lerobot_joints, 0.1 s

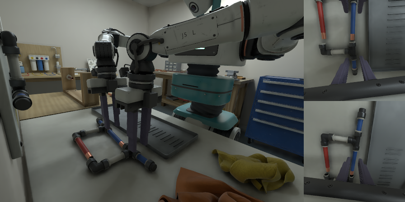R joints 96 31 -108 94 -81 66 -25, 482 -96 53, 1 17 -98, -100 8 1, 26. L joints 95 19 -106 87 96 -75 -18, 485 61 52, 0 -2 -100, -99 -10 0, 35. Torso joints 336. Base. Camera 715 339 282, -68 -68 -27, -72 69 5
{"right_j1.pos": 96.1, "right_j2.pos": 31.5, "right_j3.pos": -107.7, "right_j4.pos": 94.3, "right_j5.pos": -81.0, "right_j6.pos": 66.2, "right_j7.pos": -25.2, "right_grip.pos": 20, "left_j1.pos": 95.2, "left_j2.pos": 19.2, "left_j3.pos": -106.3, "left_j4.pos": 86.7, "left_j5.pos": 96.3, "left_j6.pos": -74.6, "left_j7.pos": -18.2, "left_grip.pos": 28, "t1.pos": 335.8, "forward.pos": 0.0, "left.pos": 0.0, "turn_left.pos": 0.0}

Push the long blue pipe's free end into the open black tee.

{"right_j1.pos": 96.1, "right_j2.pos": 31.4, "right_j3.pos": -107.7, "right_j4.pos": 94.3, "right_j5.pos": -81.0, "right_j6.pos": 66.2, "right_j7.pos": -25.3, "right_grip.pos": 20, "left_j1.pos": 96.1, "left_j2.pos": 18.4, "left_j3.pos": -107.6, "left_j4.pos": 86.2, "left_j5.pos": 97.0, "left_j6.pos": -74.5, "left_j7.pos": -22.2, "left_grip.pos": 28, "t1.pos": 335.6, "forward.pos": 0.0, "left.pos": 0.0, "turn_left.pos": 0.0}
